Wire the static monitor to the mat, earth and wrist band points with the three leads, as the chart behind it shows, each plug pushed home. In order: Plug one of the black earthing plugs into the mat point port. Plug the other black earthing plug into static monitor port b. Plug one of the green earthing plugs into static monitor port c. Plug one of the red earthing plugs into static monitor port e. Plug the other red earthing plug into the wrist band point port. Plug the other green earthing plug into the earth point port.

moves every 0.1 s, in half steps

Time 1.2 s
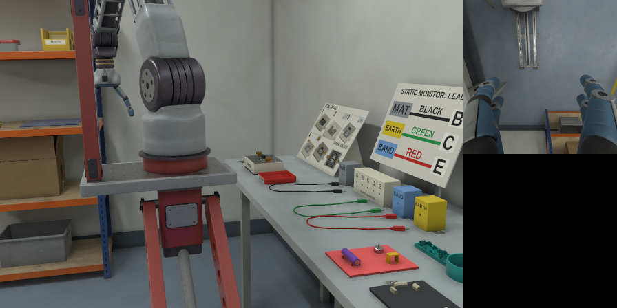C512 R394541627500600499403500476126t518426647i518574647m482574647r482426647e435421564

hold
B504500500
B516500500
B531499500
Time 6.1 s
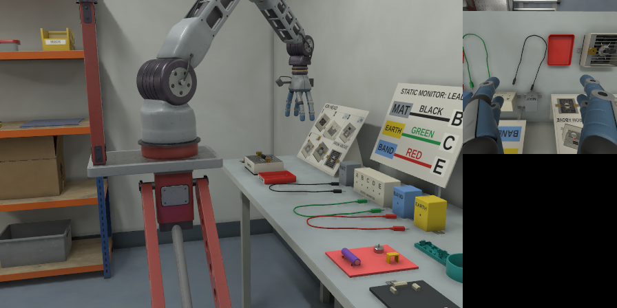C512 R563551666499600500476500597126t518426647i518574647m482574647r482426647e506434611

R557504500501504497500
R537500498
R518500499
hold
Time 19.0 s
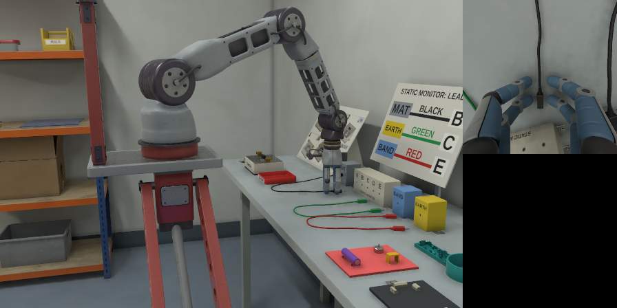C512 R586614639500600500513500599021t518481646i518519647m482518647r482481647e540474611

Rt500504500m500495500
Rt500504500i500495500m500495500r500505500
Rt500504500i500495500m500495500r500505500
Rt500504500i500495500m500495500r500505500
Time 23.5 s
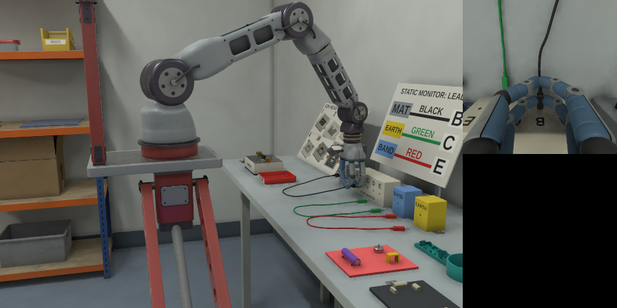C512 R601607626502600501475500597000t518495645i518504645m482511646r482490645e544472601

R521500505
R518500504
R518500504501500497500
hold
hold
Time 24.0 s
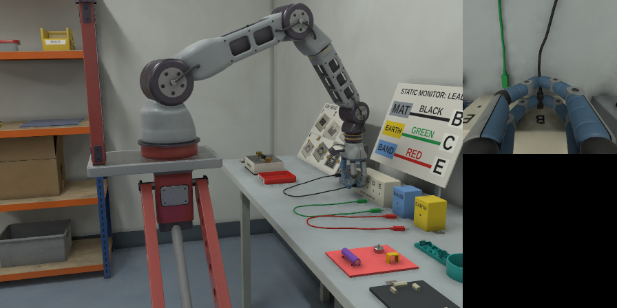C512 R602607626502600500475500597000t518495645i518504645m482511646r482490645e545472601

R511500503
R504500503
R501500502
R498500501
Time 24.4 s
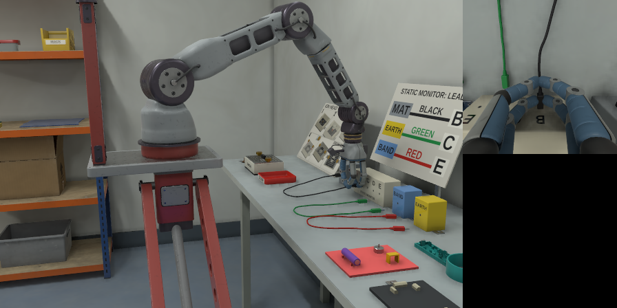C512 R602607626503600501475500597000t518495645i518504645m482511646r482490645e544472601

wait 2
Rt500537468i500452451m500447449r500552451
Rt500528479i500461468m500456466r500543468
Rt500506494i500489492m500482490r500516491
Rt500488501i500513502m500506500r500493501
Rt500486502i500517502m500510500r500490501
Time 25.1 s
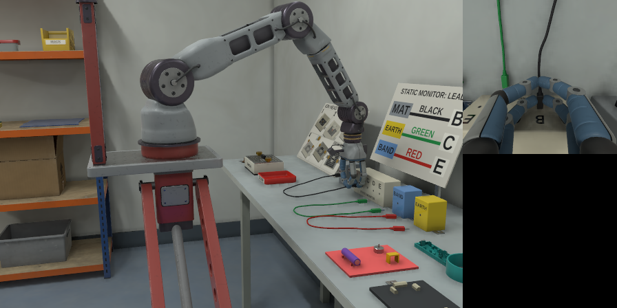C512 R601607626503600501475500597000t518492644i518505644m482511646r482488646e544471601

Rt500485502i500519503m500511500r500490501
Rt500494501i500511502m500507501
R499500498t500499500i500502500m500502500r500498500
Rt500502500r500501500
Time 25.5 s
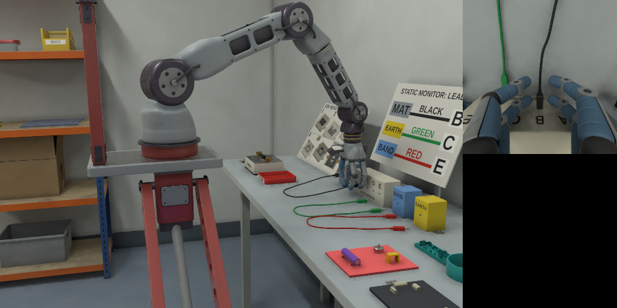C512 R601607626503600501475500597027t518479647i518522647m482521646r482479647e544471601

Rt500501500i500498500m500499500
hold
hold
R497490499
R493478495
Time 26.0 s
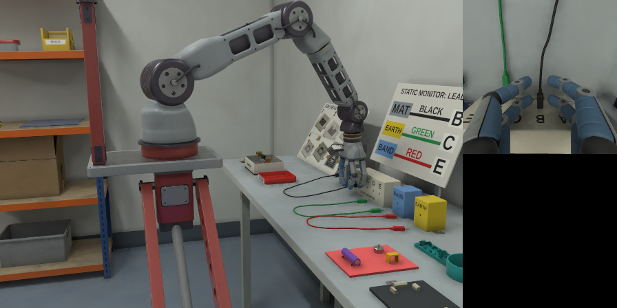C512 R601606626503600501475500597024t518480647i518520647m482520646r482480647e544471600

R487466477500502500500
R487466455499506503500
R494482435499510503500
R501506427499512503500
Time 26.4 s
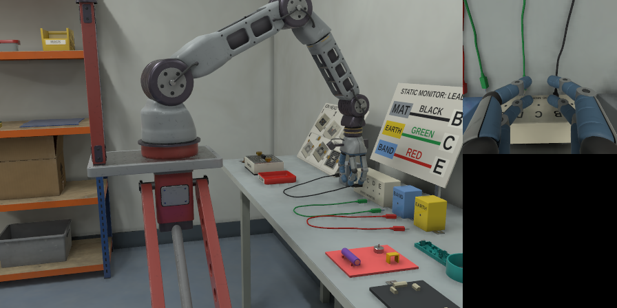C512 R599600617502600500479500598024t518480647i518520647m482520646r482480647e543464595

R503526439499512503500
R501538461499510503500
R501534481
R501522493
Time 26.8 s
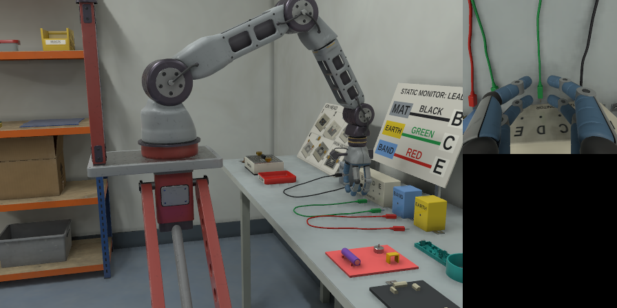C512 R600607607500600500486500599024t518480647i518520647m482520646r482480647e546467590

R500512500
hold
hold
hold
R501510502
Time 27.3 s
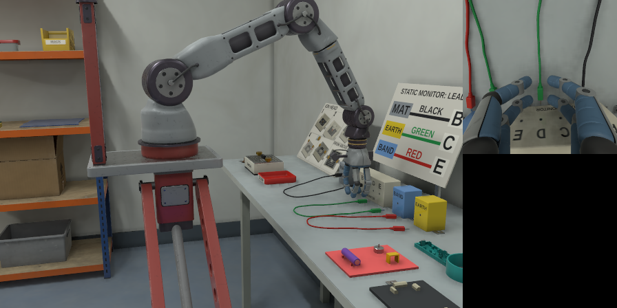C512 R600608607500600500486500599024t518480647i518520647m482520646r482480647e547468590

R501520502
R500526500
R502526499
R503522501
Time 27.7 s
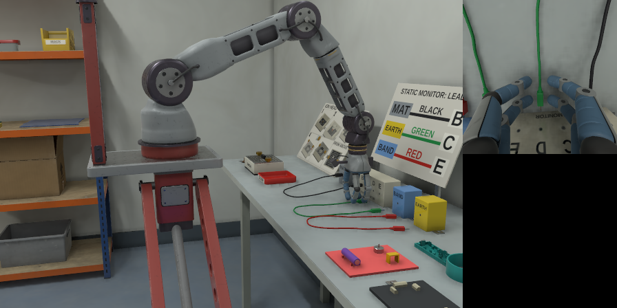C512 R600614608500600500486500599024t518480647i518520647m482520646r482480647e548472591

R500514500
R500506500
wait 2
Rt500503500i500497500m500497500r500503500
Rt500505500i500495500m500496500r500505500
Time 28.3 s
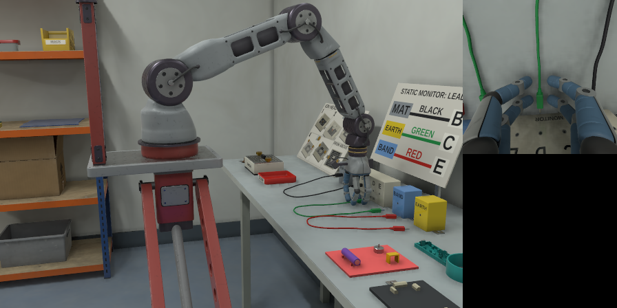C512 R600614608500600500486500599022t518481647i518519646m482519646r482481647e549474591

Rt500505500m500495500
Rt500505500i500495500m500495500r500505500
Rt500505500i500495500m500495500r500505500
Rt500505500i500495500m500495500r500505500
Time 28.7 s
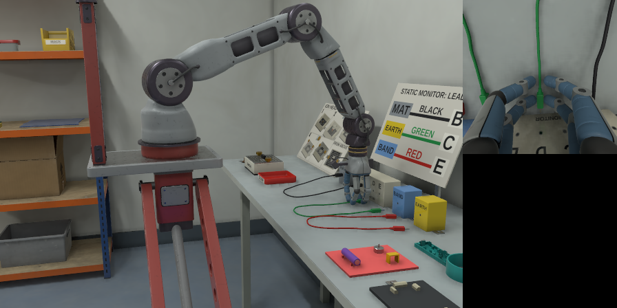C512 R600614608500600500486500599010t518487647i518514646m482513647r482487647e549474591

Rt500505500i500495500m500495500r500505500
Rt500505500i500495500m500500499r500500499
Rt500505500i500495500
Rt500505500i500495500m500501500r500500499
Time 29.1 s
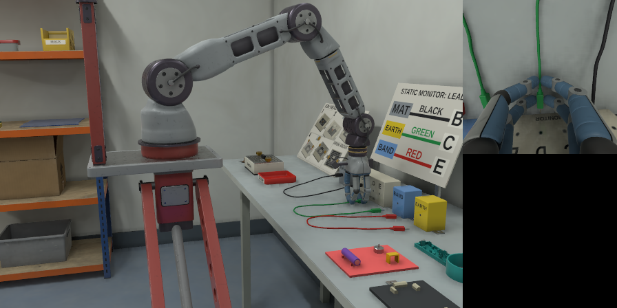C512 R600614608500600500486500599001t518492647i518509647m482514646r482487646e549474591

Rt500505500i500495500
Rt500506499i500494499r500499500
Rt500507499i500493499
Rt500503498i500497498m500499499
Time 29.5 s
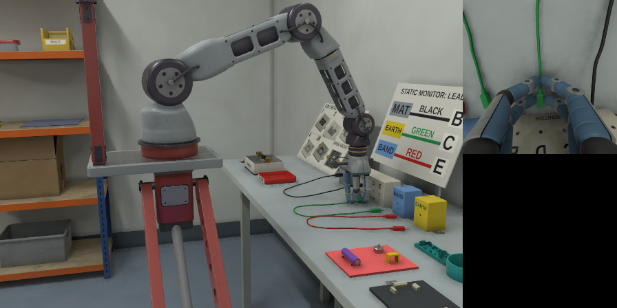C512 R600614608500600500486500599000t518494648i518509648m482514647r482486646e549474591

Rt500520489i500473485m500474488r500524489
Rt500535475i500454463m500455468r500544469
Rt500543463i500446443m500448450r500552451
Rt500541464i500447444
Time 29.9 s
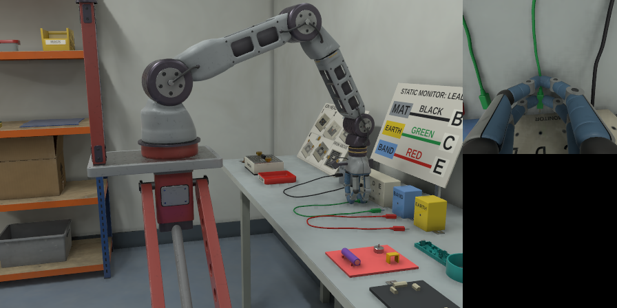C512 R600615608500600500486500599000t518497646i518506646m482511645r482490645e549474591

Ri500448445r500550453
Rm500448451r500550453
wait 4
R499492498
R498482501500498500500
R497464506501492502500
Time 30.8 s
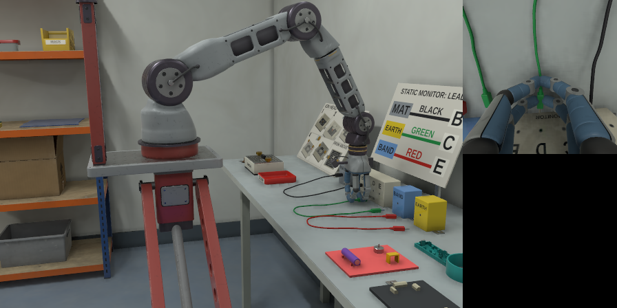C512 R600613608500600500486500599000t518497646i518506646m482511645r482490645e548472591

R494456515499486503500
R494466526499484503500
R490486535499484503500
R496498530500490500500
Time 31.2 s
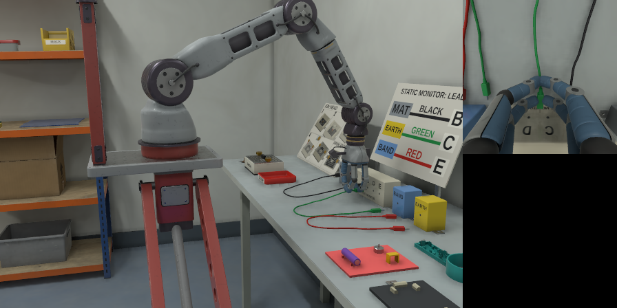C512 R598606612498600500476500597000t518497646i518506646m482511645r482490645e545468593

R502502520500496500500
hold
hold
hold
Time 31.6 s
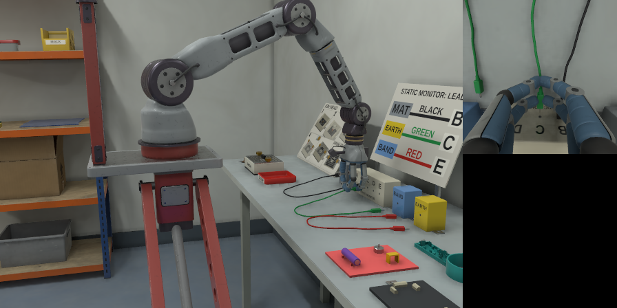C512 R598606615498600500473500596000t518497646i518506646m482511645r482490645e545469595

hold
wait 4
R505500502501498497500
R511500503502498495500
R511500503
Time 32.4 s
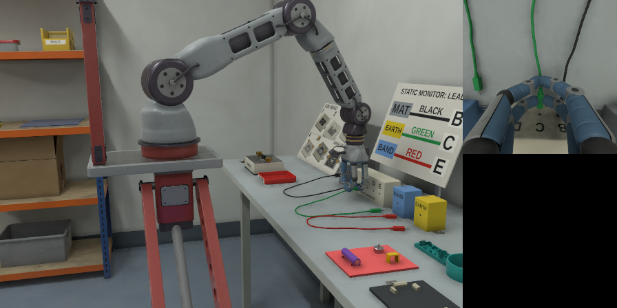C512 R600606616501600500472500596000t518497646i518506646m482511645r482490645e545469595

R510500501
R510500501
R510500501
R505500502
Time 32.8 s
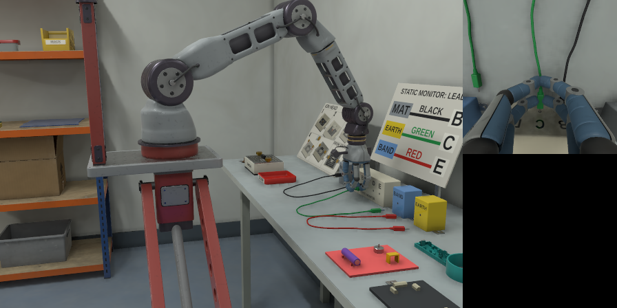C512 R601606616500600500472500596000t518497646i518506646m482511645r482490645e546470595

hold
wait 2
R511500503
R518500504
R521498505
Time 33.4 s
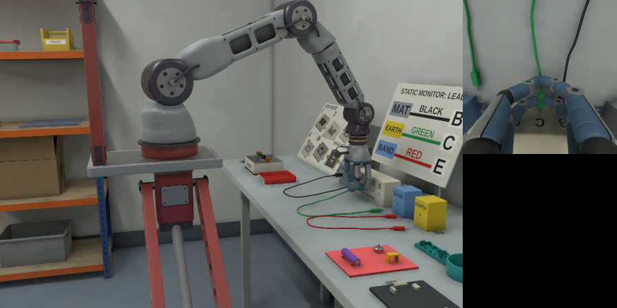C512 R602607616500600500472500596000t518497646i518506646m482511645r482490645e546471595

R521498505
R523500505
R525498504
hold
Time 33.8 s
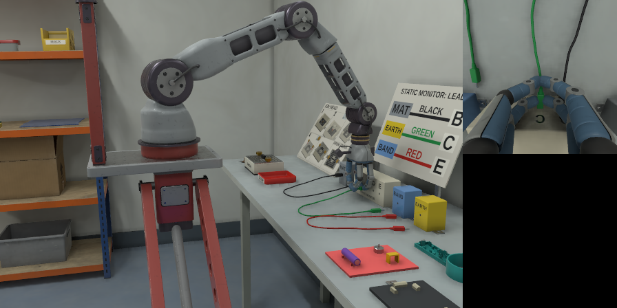C512 R604606617500600500472500596000t518497646i518506646m482511645r482491644e547472595

R518500504
Rr500550454
hold
R515500503
R510500501
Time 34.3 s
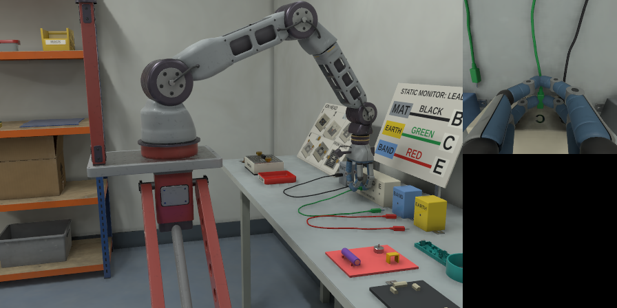C512 R604606617500600500472500596000t518497646i518506646m482511645r482491644e547472595

R504500500
R500500500
R497500499
hold
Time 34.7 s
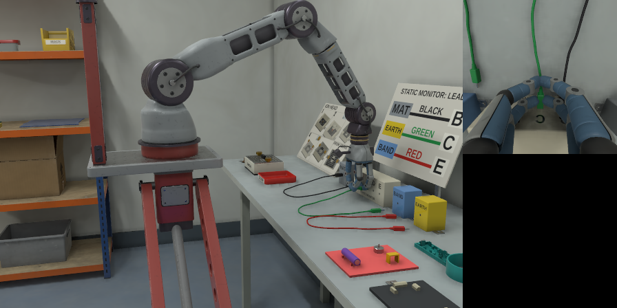C512 R604606617501600500472500596000t518497646i518506646m482511645r482490644e546471595

hold
Rt500540465i500448447m500449453r500549455
Rt500530477i500457464m500457468r500541470
Rt500507493i500484490m500481491r500517492
Rt500489500i500508500m500503501r500495502
Rt500486501i500513501m500506501r500492502
Rt500486502i500515502m500507501r500492502
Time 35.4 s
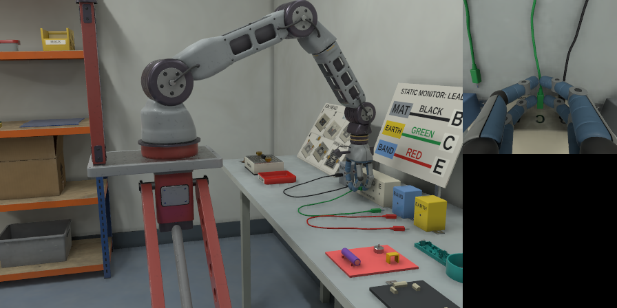C512 R604606616501600500472500596006t518488646i518510645m482514646r482486646e546471595

Rt500494501i500511502
Rt500499500i500503500m500502500r500499500
Rt500502500i500499500m500499500
hold
hold
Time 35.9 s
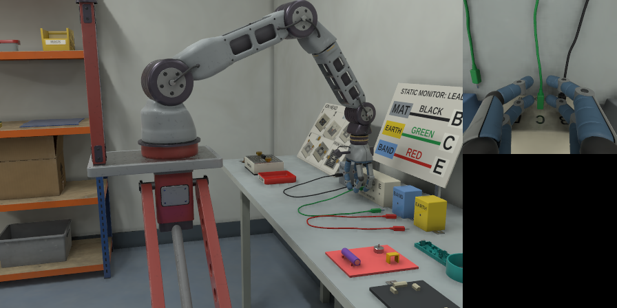C512 R604606616501600500472500596020t518483647i518518647m482517647r482482647e546471595

Ri500499500
hold
R500498500t500498500i500501500m500502500r500499500
R495488498t500497500i500502500m500503500r500498500
R492474493
R493466467500502500500
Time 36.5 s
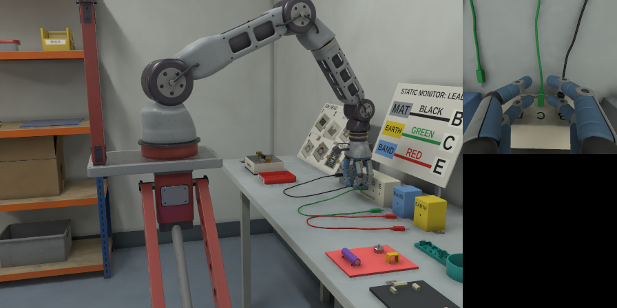C512 R603603615501600500472500596023t518480647i518519647m482520647r482481647e545468594

R497468437500506500500i500501500
R505480415500516500500
R515494403499524503500
R519504398499528503500
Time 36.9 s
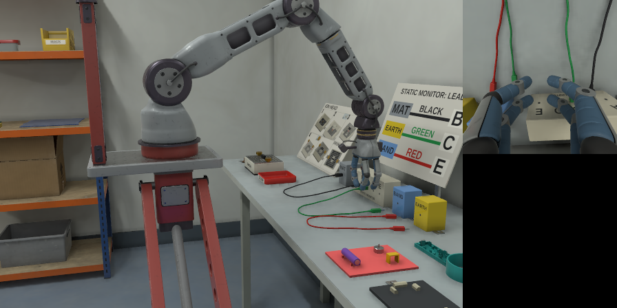C512 R605599596500600500485500599024t518480647i518520647m482520647r482480647e546463584

R519506398500528500500
R518508401500528500500
R517512406500528500500
R514522426500524500500
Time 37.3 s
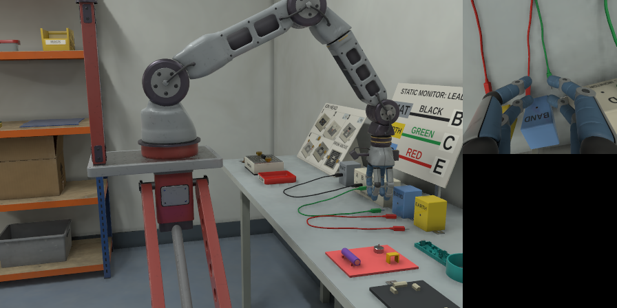C512 R609602576500600501506499600024t518480647i518520647m482520647r482480647e549465571

R511532446498518501500
R505534472498510501500
R501526490499504498500
R500514500
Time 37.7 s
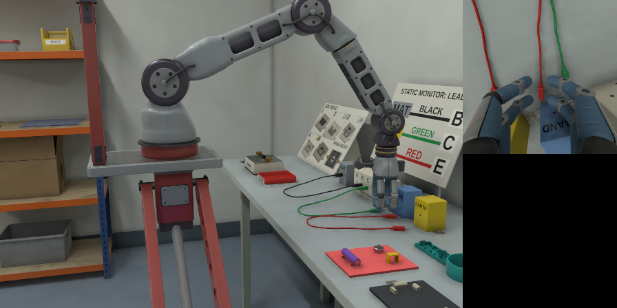C512 R610608570500600500513500599024t518480647i518520647m482520647r482480647e552470566

hold
hold
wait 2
R500510500500498500500
R500520500500496500500
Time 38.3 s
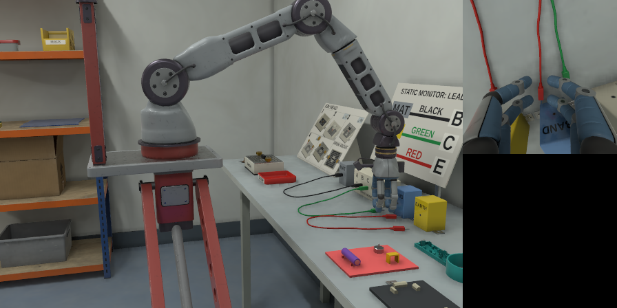C512 R610609570500600500512500599024t518480647i518520647m482520647r482480647e552471567

R503526501500496500500
R503526501500496500500
R500522500
R500514500
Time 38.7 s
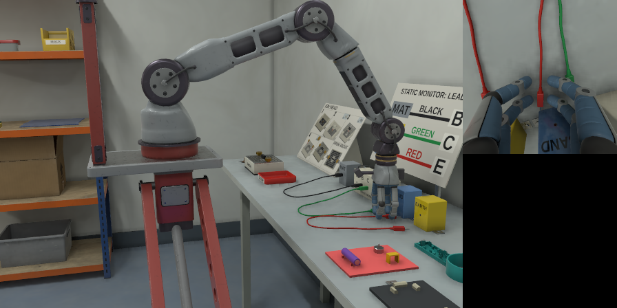C512 R610614570500600500509500600024t518480647i518520647m482520647r482480647e554475567

R500508500
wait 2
Rt500504500i500497500m500496500r500504500
Rt500506500i500495500m500495500r500505500
Rm500495500r500505500
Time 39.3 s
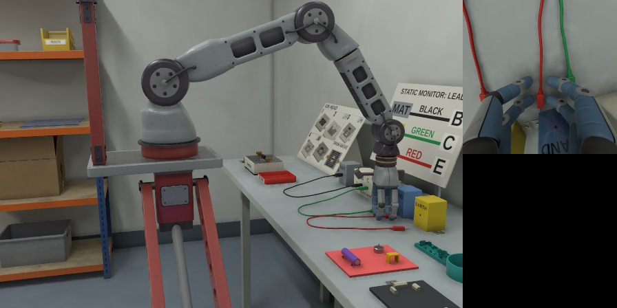C512 R611614570500600500509500600019t518483647i518518647m482517647r482483647e554476567

Rt500506500i500495500m500495500r500505500
Rt500506500i500495500m500495500r500505500
Rt500506500i500495500m500494500r500505500
Rt500506500i500495500m500499500r500501500
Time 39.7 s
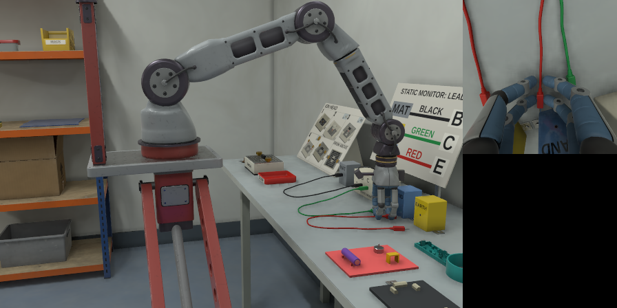C512 R611614570500600500509500600006t518489647i518512647m482513647r482487647e554476567

Rt500506500i500495500
Ri500495500
Rt500506499i500494499
Rt500507499i500493499
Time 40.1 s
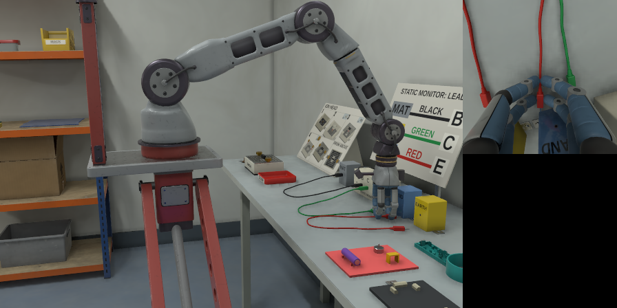C512 R611614570500600500509500600000t518493648i518509647m482513647r482487647e554476567

Ri500493499
Rt500511494i500485493m500486494r500514494
Rt500528482i500462474m500462477r500538477
Rt500540467i500448450m500448455r500552455
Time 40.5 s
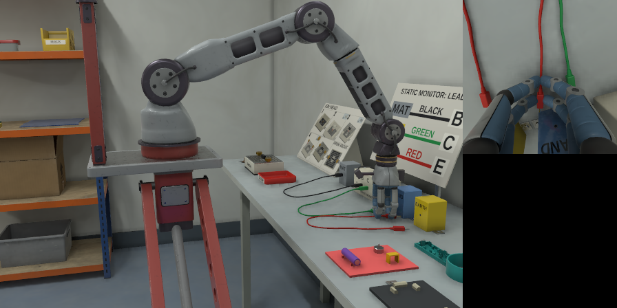C512 R611614570500600500509500600000t518495647i518508648m482512647r482489647e554476567

Rt500542463i500446443m500446447r500553447
Rt500541464i500448445r500552448
Rm500446448r500552449
hold
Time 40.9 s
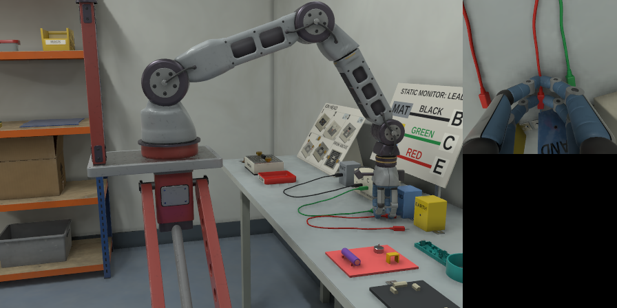C512 R611615571500600500510500600000t519497646i518506646m482511646r482491645e554476567

hold
R500486500
R497470504500498500500
R491460525500490500500
R483462553500480500500
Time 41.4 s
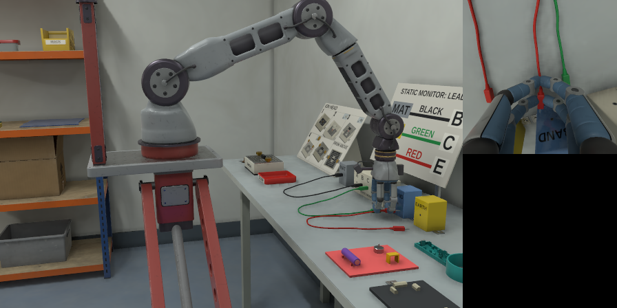C512 R610609573500600500506500600000t519497646i518506646m482511646r482491645e552471568

R476476573499470503500
R476490580499464503500
R476500577499466503500
R480500568501470502500
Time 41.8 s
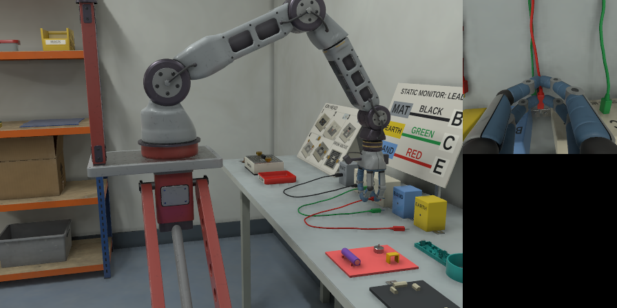C512 R604606589499600499482500598000t519497646i518506646m482511646r482491645e549468578

R490502551501482502500
R495502532
R500502516500498500500
hold
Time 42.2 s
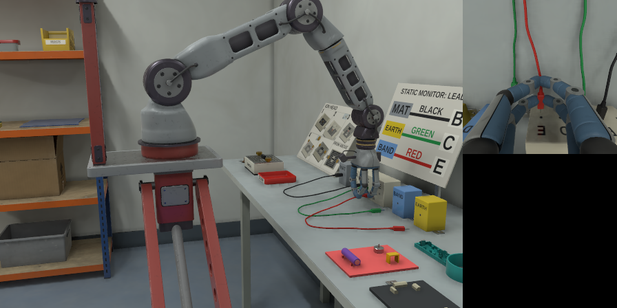C512 R602607596498600499474500597000t519497646i518506646m482511646r482491645e548468583

hold
hold
R505500502502500499500
R511500503501500497500
R511500503501502497500
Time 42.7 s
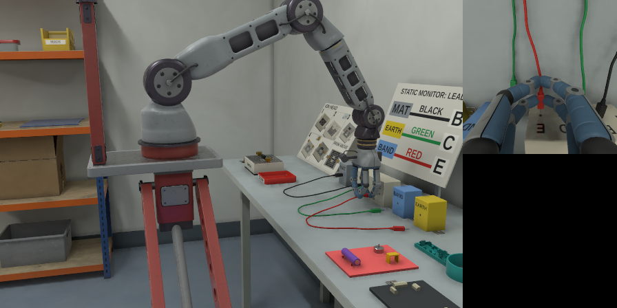C512 R604606597499600500474500597000t519497646i518506646m482511646r482491645e549468583

R511500503
R510500501
R510500501
hold
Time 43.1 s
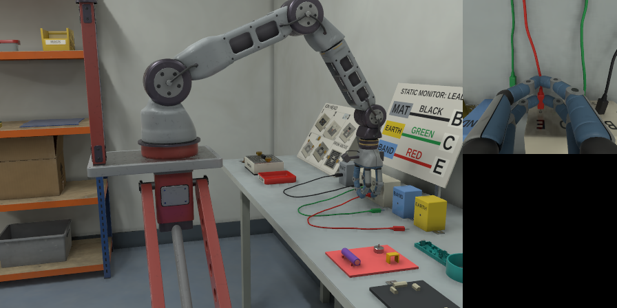C512 R606606598499600500474500597000t519497646i518506646m482511646r482491645e549469583

hold
hold
R511500503
R518500504
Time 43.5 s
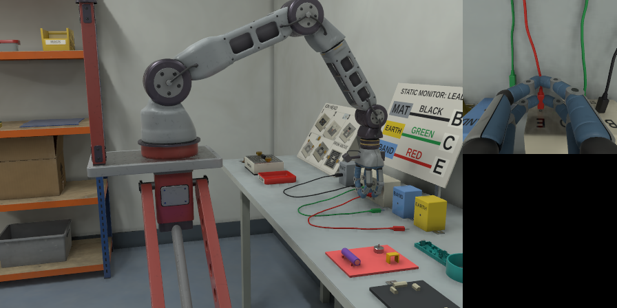C512 R607607598499600500474500597000t519497646i518506646m482511646r482491645e549470583

R520500503
R523498504
R523498505
R526498506
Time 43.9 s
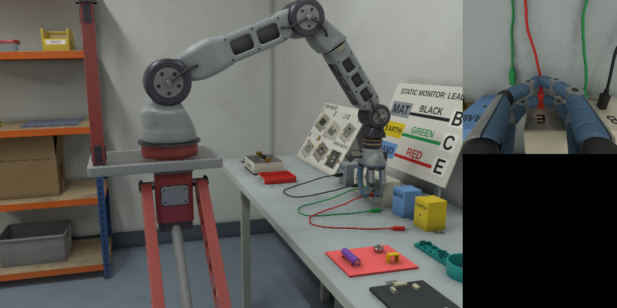C512 R608606598498600500474500597000t519497646i518506646m482512646r482491645e550471584

hold
hold
R511500503
R504500500
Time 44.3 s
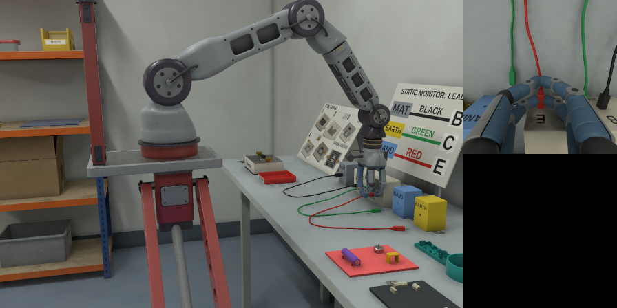C512 R608606598499600500474500597000t519497646i518506646m482512646r482491645e550471584

R502500499
R499500498
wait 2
Rt500541465i500448447m500446449r500551451
Rt500530476i500458464m500455465r500542467
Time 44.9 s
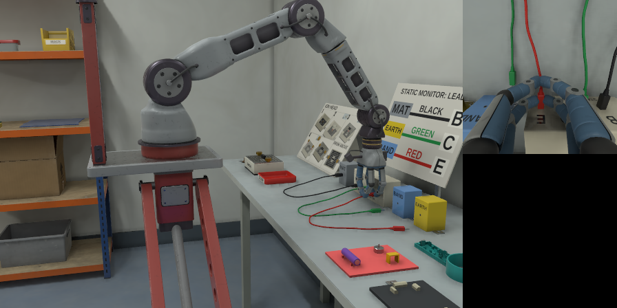C512 R608606598500600500474500597000t519497646i518506646m482512646r482491645e550471583

Rt500506493i500486490m500481490r500515491
Rt500486500i500511500m500505500r500492501
Rt500484501i500516501m500508500r500489501
R500502500t500483502i500519502m500509500r500488501
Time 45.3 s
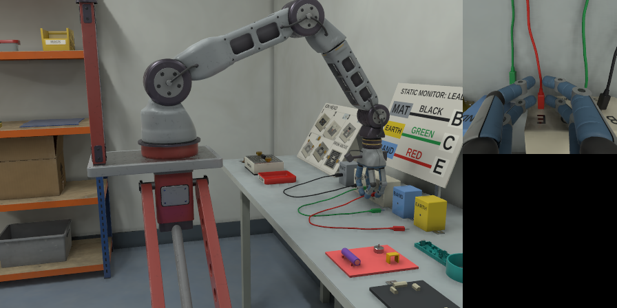C512 R608606598500600500475500597017t518483646i518515646m482517646r482483646e550471583

Rt500493501i500511502r500493501
Rt500499500i500503500m500502500r500498500
Rt500502500i500498500r500501500
hold
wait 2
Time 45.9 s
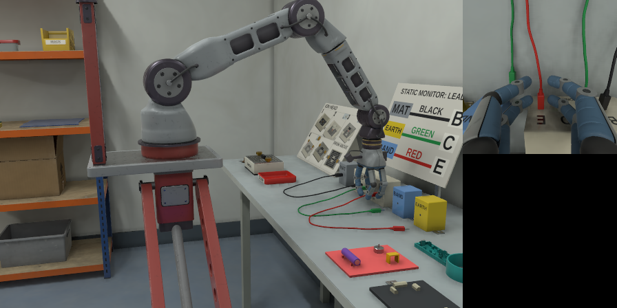C512 R608607598500600500475500597025t518480647i518520646m482521646r482480646e550471584

R495484498
R488470491
R487464459500502500500
R488470429500506500500
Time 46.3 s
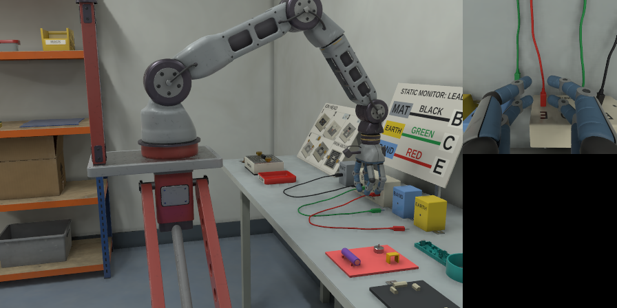C512 R606602596500600500475500597024t518480647i518520646m482521646r482480646e548466581

R493480405500514500500
R498496394500522500500
R502504387498526501500
R503504389498526501500
